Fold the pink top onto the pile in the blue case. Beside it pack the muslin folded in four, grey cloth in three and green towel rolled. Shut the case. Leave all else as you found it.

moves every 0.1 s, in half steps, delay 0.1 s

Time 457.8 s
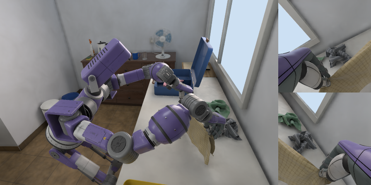C529 R571626379508600503595491531000t517543624i520556626m506552626r487547622e479608350 L558626437507600501400507496000t515461625i521447625m506449625r487453622e510602506

R510522501502502492500 L510522501500500494500
R496534499502502494500 L496532499
R488540498 L488538498e499512510
R480542496e479526473 L482542497
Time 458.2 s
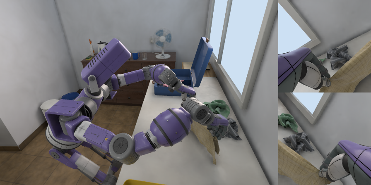C529 R573631380513599504594486530000t517543624i520556626m506552626r487547622e477614347 L560631437511599501401511496000t515461625i521447625m506450625r487453622e510605507

R476538495e477520472 L478538495
R473534494e475518471 L473534494
R469536492 L468536494
R467532492 L466532494
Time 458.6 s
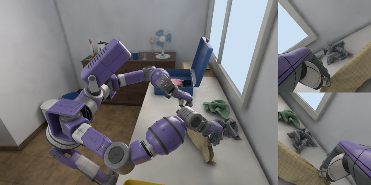C529 R568638379514599504594486530000t517543624i520556626m506552626r487547622e473617343 L555638437511599501401511496000t515461625i521447625m506450625r487453622e509607508

R464530493 L466530494
R466528494 L466528494
R467530492 L467530492
R467530492 L467530492
